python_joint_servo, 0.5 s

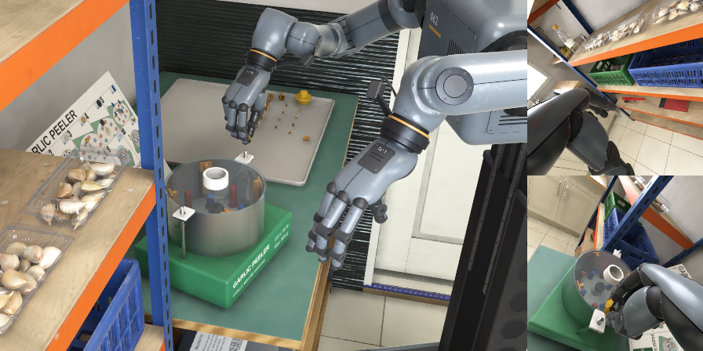R joints 22 50 -31 134 48 -76 19, 485 -100 242, 1 0 -100, 73 68 1, 3, tips 17 38 122, 25 62 125, 6 53 122, -14 43 56. L joints 65 134 -65 123 -88 55 -134, 427 430 385, 0 0 -100, -87 -50 1, 96, tips 17 13 122, 29 -106 123, 6 -107 125, -18 -107 121. Torso joints 741. Base. Camera 690 1153 958, -16 -83 -54, -98 17 3
right.servo_j([0.382, 0.873, -0.534, 2.338, 0.837, -1.320, 0.327])
right.gripper.move(0.003)
right.move_thumb(0.017, 0.038, 0.122)
right.move_index(0.025, 0.062, 0.125)
right.move_middle(0.006, 0.053, 0.122)
right.move_ring(-0.014, 0.043, 0.056)
left.servo_j([1.133, 2.340, -1.138, 2.145, -1.531, 0.967, -2.345])
left.gripper.move(0.096)
left.move_thumb(0.017, 0.013, 0.122)
left.move_index(0.029, -0.106, 0.123)
left.move_middle(0.006, -0.107, 0.125)
left.move_ring(-0.018, -0.107, 0.121)
torso.move(0.741)
base.move(0.000, 0.000, 0.000)

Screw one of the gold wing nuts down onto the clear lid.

right.servo_j([0.318, 0.873, -0.542, 2.322, 0.796, -1.238, 0.294])
right.gripper.move(0.000)
right.move_thumb(0.022, 0.058, 0.114)
right.move_index(0.023, 0.041, 0.116)
right.move_middle(0.006, 0.051, 0.122)
right.move_ring(-0.013, 0.042, 0.056)
left.servo_j([1.132, 2.339, -1.139, 2.143, -1.532, 0.966, -2.346])
